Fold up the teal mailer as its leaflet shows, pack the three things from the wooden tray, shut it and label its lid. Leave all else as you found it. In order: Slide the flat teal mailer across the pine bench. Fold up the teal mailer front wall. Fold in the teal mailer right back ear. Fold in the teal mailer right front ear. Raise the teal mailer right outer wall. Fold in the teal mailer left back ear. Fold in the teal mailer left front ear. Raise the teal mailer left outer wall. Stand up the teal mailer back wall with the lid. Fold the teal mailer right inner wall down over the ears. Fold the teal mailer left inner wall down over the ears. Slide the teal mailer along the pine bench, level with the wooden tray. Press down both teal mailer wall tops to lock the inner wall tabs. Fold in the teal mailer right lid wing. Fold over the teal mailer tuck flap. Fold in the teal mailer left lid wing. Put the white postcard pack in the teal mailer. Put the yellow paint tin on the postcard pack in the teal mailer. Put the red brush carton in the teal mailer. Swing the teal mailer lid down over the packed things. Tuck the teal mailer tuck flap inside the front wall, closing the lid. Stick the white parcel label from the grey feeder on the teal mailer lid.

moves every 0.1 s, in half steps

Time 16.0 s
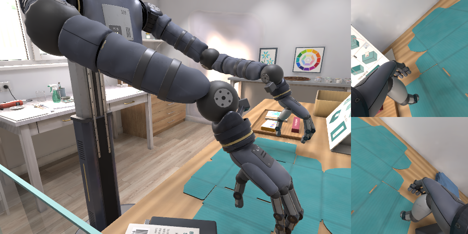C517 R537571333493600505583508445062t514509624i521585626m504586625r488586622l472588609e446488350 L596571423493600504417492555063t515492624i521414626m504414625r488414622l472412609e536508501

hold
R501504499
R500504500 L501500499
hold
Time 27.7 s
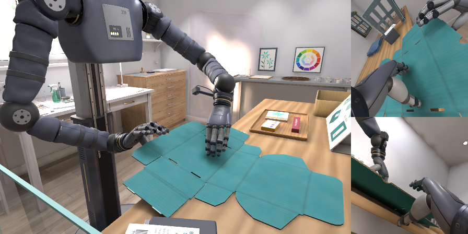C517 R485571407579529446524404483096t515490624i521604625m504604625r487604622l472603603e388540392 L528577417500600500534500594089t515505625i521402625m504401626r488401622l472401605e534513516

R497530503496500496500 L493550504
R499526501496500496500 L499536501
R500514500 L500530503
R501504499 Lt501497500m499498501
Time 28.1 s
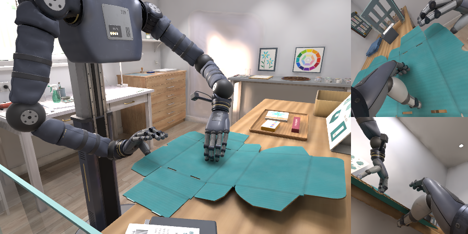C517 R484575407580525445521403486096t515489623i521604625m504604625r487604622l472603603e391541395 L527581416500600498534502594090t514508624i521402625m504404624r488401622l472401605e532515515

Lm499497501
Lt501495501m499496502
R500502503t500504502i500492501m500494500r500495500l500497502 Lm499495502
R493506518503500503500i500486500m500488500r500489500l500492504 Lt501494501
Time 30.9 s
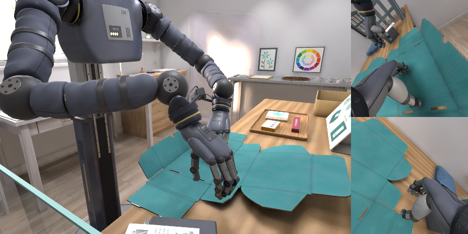C517 R517568350493600505582508444052t515513624i521580625m504580625r487581622l473583609e418521360 L527581416500600498533502594090t516505624i521402625m504399625r488401622l472401605e532515515

R508510492501502504500
Lt496497501m502503502
R500502500500500500500 Lm502504502
hold
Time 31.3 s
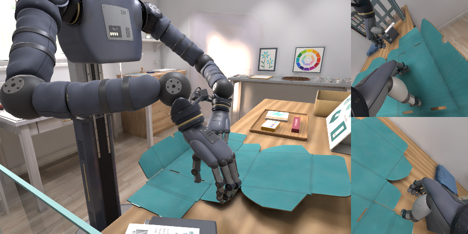C517 R517569351493600505582509443052t515513624i521580625m504580625r487581622l473582609e420521360 L527581416500600498533502594089t516505625i521402625m504399625r488401622l472401605e532515515

Lt496499500l500499499
Lt499496501i500502501m501502501l500499500
Lt499491501i500505501m500503500
R501502501 Lt500486502i500507502m500504501
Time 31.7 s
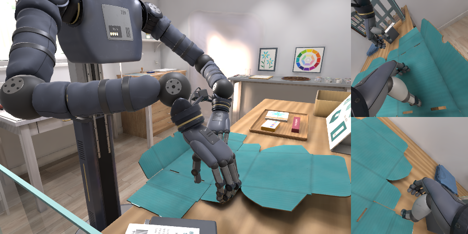C517 R517569351493600505582509443052t515513624i521580625m504580625r487581622l473582609e420521360 L527581416500600498533501594088t515504625i521404626m503399625r488401622l472400605e532515515

Lt500483502i500508501m501506501
Lt500484502i500507501m501506501
hold
hold
R520514494501494504500
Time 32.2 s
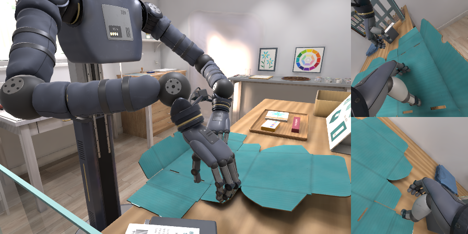C517 R517569351493600505582509443052t515513624i521580625m504580625r487581622l473582609e419521360 L527580416500600499533501594086t515503625i521405626m503399625r488401622l472400605e532515515

R535530493506490508500 Lt500486502i500505501m501505501
R534546500510492516500 Lt500487502
R517554511511496517500 Lt500488502
R496534521508498511500 Lt500488501
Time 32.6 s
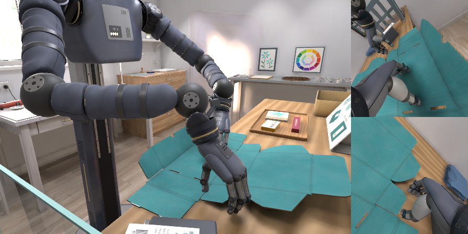C517 R522577352483598511584520449052t515513624i521580625m504580625r487581622l473582609e429521363 L527580416500600499533501594085t515503626i521405626m504400625r488401622l472400605e532515515

R479504527 Lt500486501i500506500
R475478531497496497500e466502489 Lt500484502i500507501m500506501
R479464533496492493500e463498483 Lt500485502
R487462538494486489500 Lt500487502i500505501m501505501
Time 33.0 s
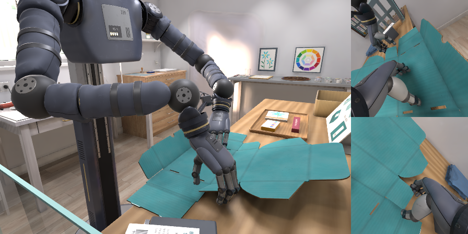C517 R517573358484598509585519451054t515513624i520583625m504580625r487581622l473582609e423521361 L527580416500600499534501594085t515503626i521406626m503400625r488401622l472400605e532515515

R494466545493482484500 Lt500488501
R503476554490484482500i501495501 Lt500487501
R513488558490488482500i501494501
R525500557494494486500
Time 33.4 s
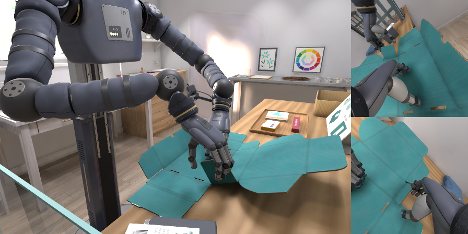C517 R517567368496600501591504459053t515513624i521581626m504580625r487581622l473582609e417523362 L527580416500600499533501594085t515503625i521405626m503400625r488401622l472400605e532515515

R534508551499498493500i501496500 Lt500489501i500504500
R537520545i501498500 L500528508t500490501i500503500m501504500
R531520537i501500500 Lt500491501
R501480524 Lt500493501i500501500
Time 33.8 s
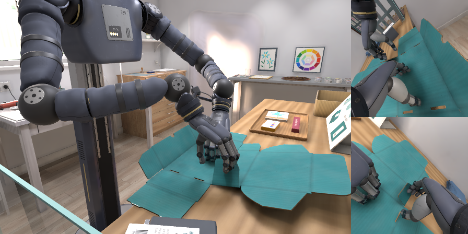C517 R524570378500600500592500460051t515513624i521577626m504580625r487581622l473582609e423527368 L527580416500600499534501594085t515503625i521405626m504400625r488401622l472400605e532515515

R469436511499500499500i500502500 Lt500495501i500501500m500503501
R442432504496502490500i500502500 Lt500497500i500499500m500502501
R426450506490504482500 Lt500498500
R417468507486506475500i500502499e398498489 Lt500499500
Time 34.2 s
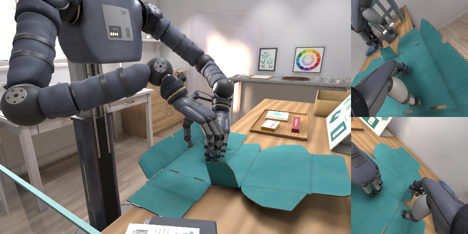C517 R513557380508600496591492459052t515513624i521579626m504580625r487581622l473583609e412527365 L527580416500600499534501594085t515503625i520405626m504401625r488401622l472400605e532515515

R412478508484508470500e385494496 Li501498500
R409484508484508470500i500501500
R408484510483508469500 Lt499500500m500501501
R411484510483508469500
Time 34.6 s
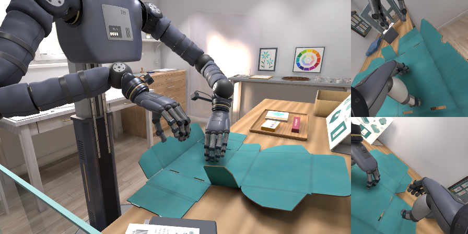C517 R493552382529594483583466456053t515513624i522581625m504580625r487581622l473583609e386525365 L527581416500600499534501594086t515504625i521404626m504401624r488401622l472400605e532515515

R412486511483508469500 Li500498500
R417498513484508470500e392462525
R422516515486506472500e409462528
R438546520487502476500e432480537
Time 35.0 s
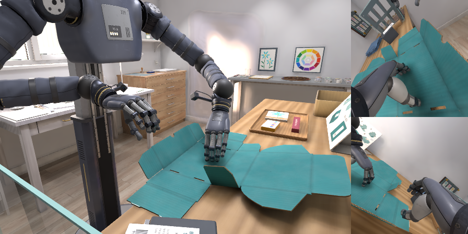C517 R475551385549582471570443457053t515513624i521580625m504580625r487581622l473583609e364517371 L527581416500600499534501594087t515504625i521403626m503401624r488401622l472400605e532515515

R458574520489500483500e460500540
R493584504492500489500e494522534
R525576489494500492500e521534524
R547546476
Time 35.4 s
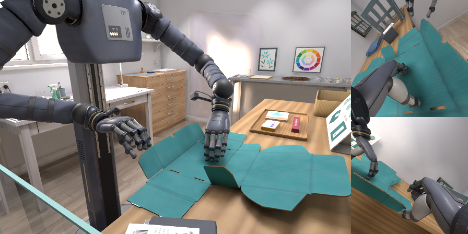C517 R472566386557574465563433461053t515513624i521580625m504580625r488581622l473583609e361521378 L527581416501600499534501594087t515504625i521402626m503401624r488401622l472400605e532515515

R557512475
R559486480
R559472489
R561470504t501501501
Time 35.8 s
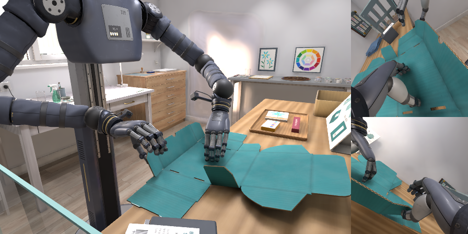C517 R484565382557574465563433461054t513511624i521580625m504580625r487581622l473583609e368526379 L527581416500600499534501594087t515504625i521402626m503401624r488401622l472400605e532515515

R561474521t502503501
R554484540t503503501
R544496552t503504500e541536533
R531506559t503503500e534530537
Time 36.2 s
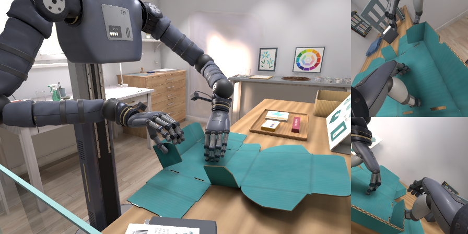C517 R495561389557574465563433461053t513513625i521580625m504580625r487581622l473583609e378534384 L527581416500600499534501594087t515504625i521403626m503401624r488401622l472400605e532515515

R518508558
R504482535t503501500
R493450510t502500500
R489434494t502499500
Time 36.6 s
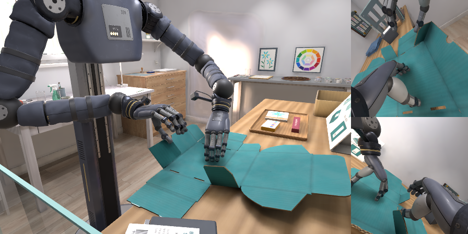C517 R496556398557574465563433461050t516516625i521580625m504580625r488581622l473583609e380536389 L527581416500600499534501594087t515504625i521402626m503401625r488401622l472400605e532515515

R489436492t501498500
R494460494t499498500
Re501498490
Rt498499500
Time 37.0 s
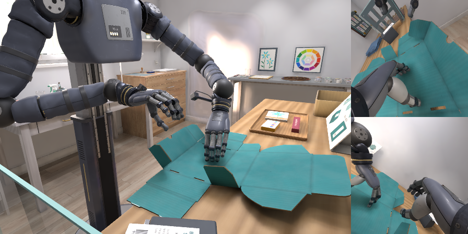C517 R494547397557574465563433461052t516514625i521580625m504580625r488581622l473583609e378535387 L527581416500600499534501594087t515504625i521402626m503401624r488401622l472400605e532515515

hold
hold
hold
R506502497
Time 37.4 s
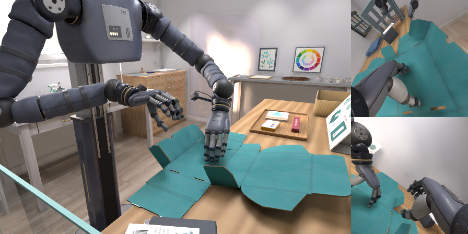C517 R494547397557574465563433461052t515513625i521580625m504580625r488581622l473583609e379535387 L527581416500600499534501594087t515504625i521402626m503401624r488401622l472400605e532515515

hold
hold
R506500500
hold
hold
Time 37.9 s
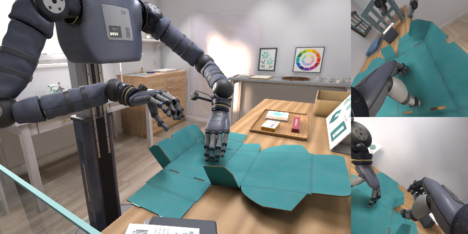C517 R494547397557574465563433461052t515513625i521580625m504580625r488581622l473583609e379535387 L527581416500600499534501594087t515504625i521402626m503401624r488401622l472400605e532515515

R465516476494506492500
R425530453487510482500
R408536445484510479500e417442470
R412536443484510479500e438446469
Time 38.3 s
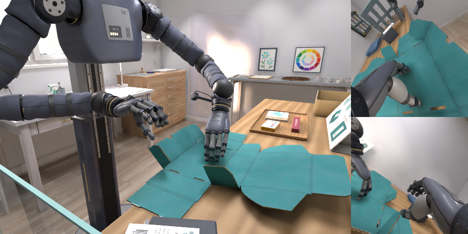C517 R481551389563565456553424463052t515513625i521580625m504580625r488581622l473583609e366527383 L527581416501600499534501594087t515504625i521402626m503401624r488401622l472400605e532515515

R427542446483512477500e460464483
R442552450482514476500
R460564455480516477500
R479574456479516476500
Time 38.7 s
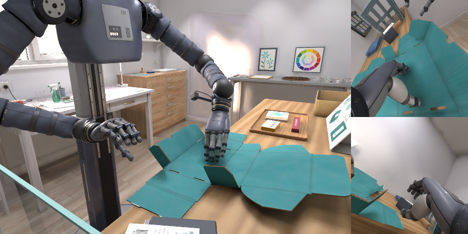C517 R467562378568546443536411471052t515513625i521580625m504580625r488581622l473583609e361524383 L527581416500600499534501594087t515504625i521402626m503401624r488401622l472400605e532515515

R490578456479516476500
R499578459482516479500
R520570460487512487500
R540556463
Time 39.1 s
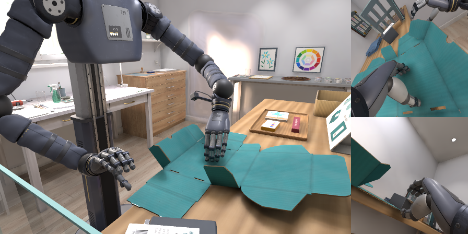C517 R467577368567526431518404481052t515513625i521580625m504580625r488581622l473583609e374535390 L527581416500600499534501594087t515504625i521402626m503401624r488401622l472400605e532515515

R542516469499502501500
R535474479
R524442493
R517422506
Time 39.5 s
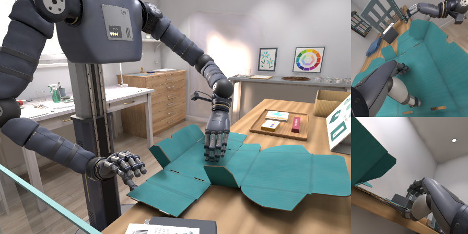C517 R474573364567526430518403481053t515513625i521580625m504580625r488581622l473583609e377535388 L527581416500600499534501594087t515504625i521402626m503401624r488401622l472400605e532515515

R516418518500500500500
R521420530t500502500
R528428540
R534436548
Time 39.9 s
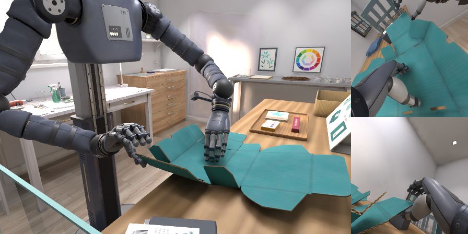C517 R478556370566526430518403481054t515512625i521580625m504580625r488581622l473583609e373533387 L527581416500600499534501594087t515504625i521402626m503401624r488401622l472400605e532515515

R540446559t501503499
R544456567
R547470569t501503500
R549484572t501502500
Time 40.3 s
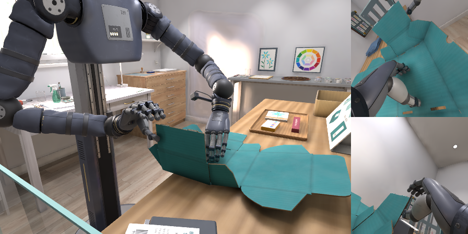C517 R486546384566526430518403481052t514513624i521580625m504580625r488581622l473583609e377538394 L527581416500600499534501594087t515504625i521402626m503401624r488401622l472400605e532515515

R551500574
R551512574
R548524571t502501500
R540528559
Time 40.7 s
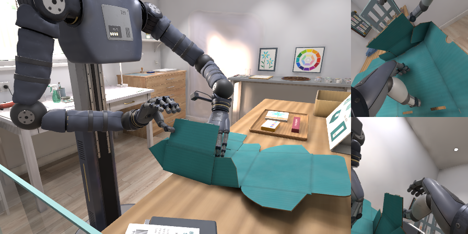C517 R496547400566525429518403482051t513515624i521580625m504580625r488581622l473583609e388543406 L527581416500600499534501594087t515504625i521402626m503401624r488401622l472400605e532515515

R501508510t503500501
R459484456
R432480429504496504500t503497501
R425484428507490507500t502497500
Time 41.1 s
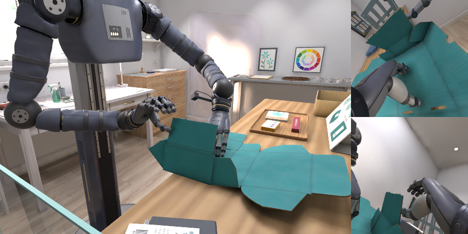C517 R490546396567527431519404481050t516515625i521580625m504580625r488581622l473583609e381540401 L527581416500600499534501594087t515504625i521402626m503401624r488401622l472400605e532515515

R421494432511484511500t501497500
R428502445514482514500t499498500 L501526510
R473500479516486518500t498500500 L501516510
R524496513517492523500 L501504510
